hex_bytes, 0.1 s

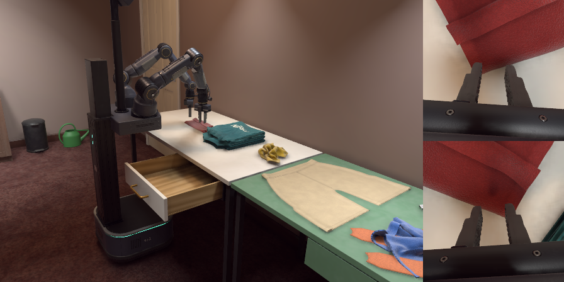R -51 635 2207, 0 100 0, 87 0 -50, 28. L -149 636 2373, -1 100 0, 5 0 -100, 29. Base. Camera 1491, 1 33 94, 100 -2 0

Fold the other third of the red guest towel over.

81880981580680A732C578177F98168007FF8BDC48800800800
